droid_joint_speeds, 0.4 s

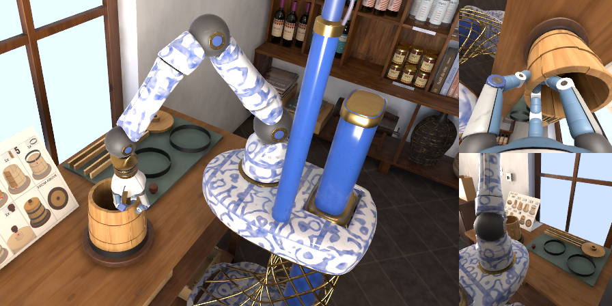R joints -42 32 14 111 -18 46 69, 315 312 177, 1 -14 -99, 100 -1 1, 2, tips 0 -16 146, 5 3 145, -4 3 145. Torso joints 592. Base. Camera -247 978 1049, 32 -73 -61, -88 -47 10

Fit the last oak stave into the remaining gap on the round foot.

[0.00, -0.02, 0.00, 0.01, 0.01, 0.01, 0.00, 0.96, 0.000, -0.088, 0.058, 0.092, 0.054, 0.098, -0.092, 0.057, 0.101, 0.000, 0.000, 0.000, 0.000]
